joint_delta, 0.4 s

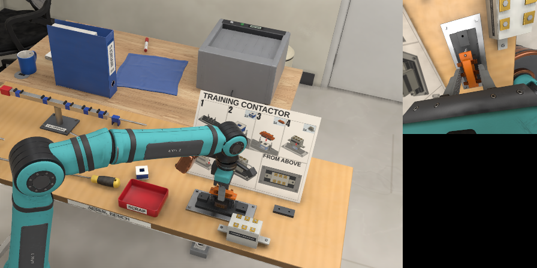R joints 41 6 96 0 78 -137, 552 -430 80, 0 0 -100, -99 -11 0, 39. Camera -531 -771 1230, 72 29 -63, 41 -91 6

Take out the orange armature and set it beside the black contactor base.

R509464488500547491490
